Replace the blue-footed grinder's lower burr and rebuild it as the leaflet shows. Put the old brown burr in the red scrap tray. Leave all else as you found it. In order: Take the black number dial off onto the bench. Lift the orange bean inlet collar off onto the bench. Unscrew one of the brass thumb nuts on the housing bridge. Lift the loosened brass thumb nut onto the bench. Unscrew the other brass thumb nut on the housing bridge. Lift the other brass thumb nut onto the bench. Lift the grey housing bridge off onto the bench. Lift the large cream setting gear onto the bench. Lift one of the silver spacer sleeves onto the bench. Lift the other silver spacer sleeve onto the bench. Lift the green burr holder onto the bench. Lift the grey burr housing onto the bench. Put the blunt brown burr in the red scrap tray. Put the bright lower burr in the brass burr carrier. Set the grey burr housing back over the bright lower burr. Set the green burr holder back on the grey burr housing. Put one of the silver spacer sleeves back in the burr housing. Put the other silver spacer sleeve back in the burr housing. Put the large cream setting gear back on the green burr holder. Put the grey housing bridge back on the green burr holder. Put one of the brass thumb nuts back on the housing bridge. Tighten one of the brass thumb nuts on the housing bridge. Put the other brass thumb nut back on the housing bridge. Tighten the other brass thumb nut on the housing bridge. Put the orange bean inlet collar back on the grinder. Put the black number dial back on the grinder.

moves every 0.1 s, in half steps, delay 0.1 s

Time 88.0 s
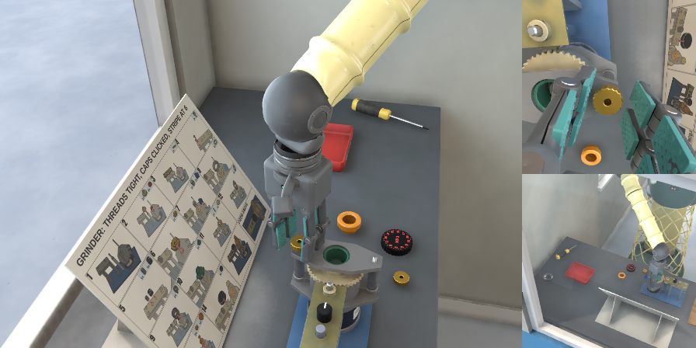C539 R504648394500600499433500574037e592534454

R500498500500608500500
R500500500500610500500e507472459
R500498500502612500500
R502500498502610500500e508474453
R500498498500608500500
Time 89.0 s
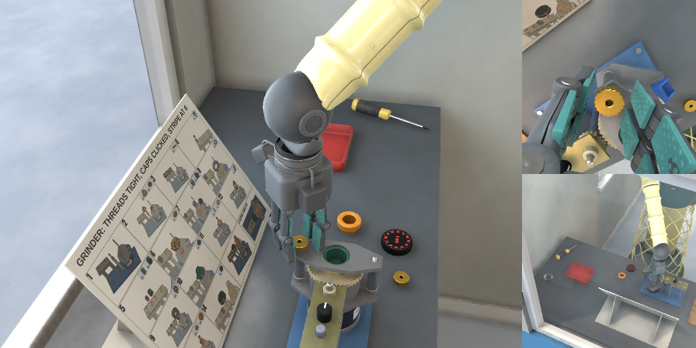C539 R504647394500600499597500523037e597520428

R500500500500608500500e512490439
R500498498500610500500
R502498498502610500500e512494437
R502498500502592500500
R500500500500552500500
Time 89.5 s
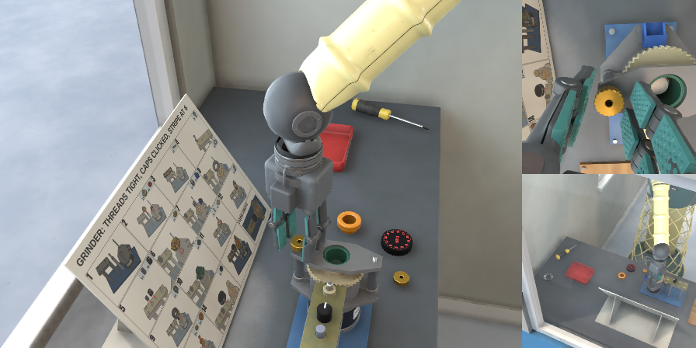C539 R504647394500600500573500432037e600518412

hold
hold
R500500500500498500463
hold
hold
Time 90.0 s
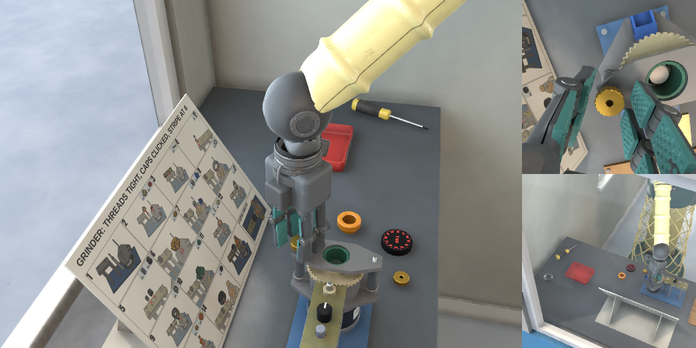C539 R504647394500600499569500427024e600519411

hold
R500500500500482500500
R500500500500440500500
R500500500500406500500
R500500502500392500500e487506565
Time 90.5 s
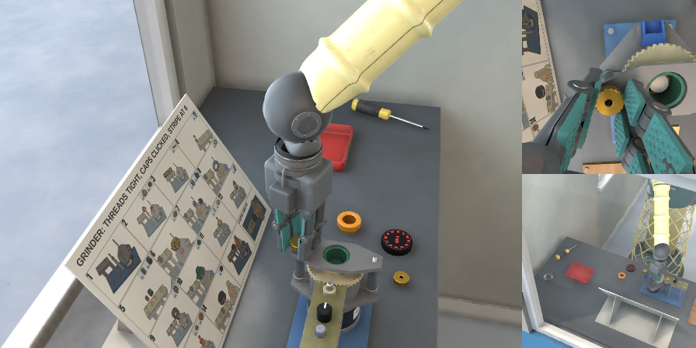C539 R504647394500600500592500460023e599519416

R500500502500390500500
R500500500500390500500
R500500500498390500500e489516567
R500500500498390500500
R500500502498390500500
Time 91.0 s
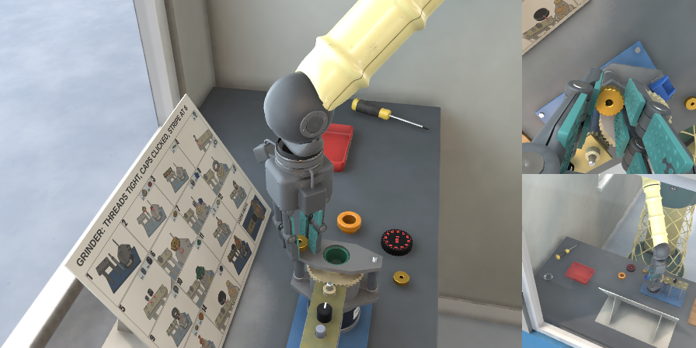C539 R504647394499600500581501558023e596522433

R500500500500390500500e488526561
R500500500500390500500
R500500500498390498500
R500500500500390498500
R500500500500390500500e492532549
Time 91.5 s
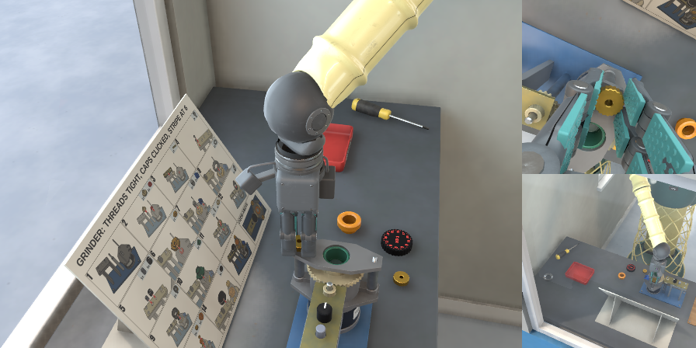C539 R504647394500600500492500600023e594529447

R500500500500390500500
R500500500500390500500
R500500500500390500500e493536541
R500500500500390500500
R500500500498390500500
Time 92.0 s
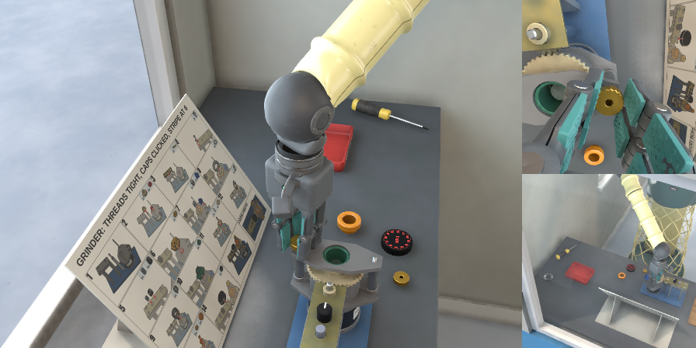C539 R504647394499600500410499544023e592537458

R500500500498388498500e495534532
R500500500500392498500
R500500500500394500500e496532526
R500500500500394500500
R500500500500394500500
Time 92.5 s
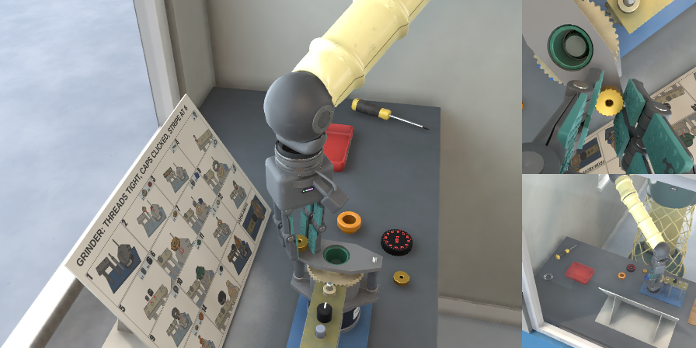C539 R504647394499600500416499446023e591545465

R500500500500396500500e496530522
R500500500500396500500
R500500500500396500500
R500500500500396500500e497528516
R500500500500398500500
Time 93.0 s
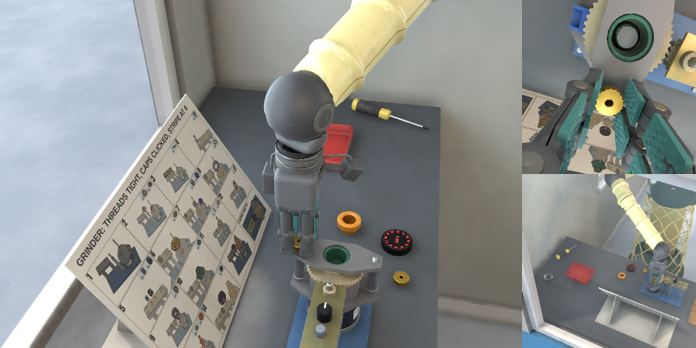C539 R504647394499600500498500400023e590553470

R500500500500434500500
R500500500500474500500
hold
hold
R500502500500502500514
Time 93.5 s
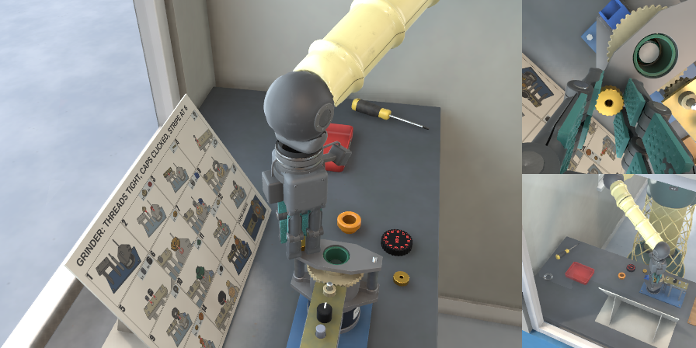C539 R504647395499600499528500404023e590554471

hold
hold
hold
R502498498500504500500
R500498498500540500500
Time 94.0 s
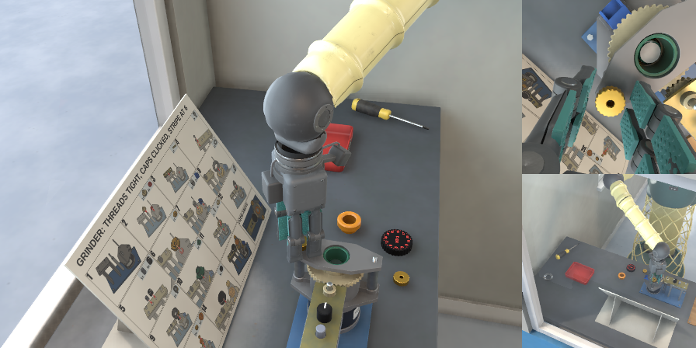C539 R504647395499600499526500403037e590554471

R500500500500580500500e500486490
R500500500500600500500
R502500498500606500500e502478486
R500498498500604500500
R500498498500606500500e501476482
